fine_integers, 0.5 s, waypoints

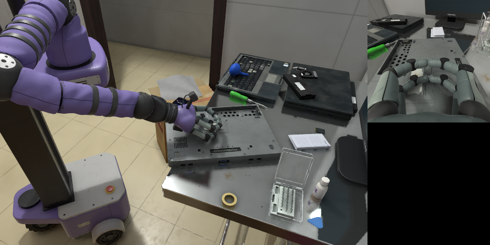R 432 -400 761, 88 -27 -39, -30 -96 0, 0, tips 18 -7 130, 18 6 130, -18 8 131, -18 -8 131. Camera 86 -946 1311, 30 71 -64, 92 -39 -1
43206,-40020,76133,24617,-3723,16305,0,1838,-735,12995,1842,568,12999,-1842,780,13054,-1842,-782,13054

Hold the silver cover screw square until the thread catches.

43283,-40056,75988,24616,-3728,16306,0,1838,-527,12914,1842,282,12825,-1842,402,12835,-1842,-439,12844
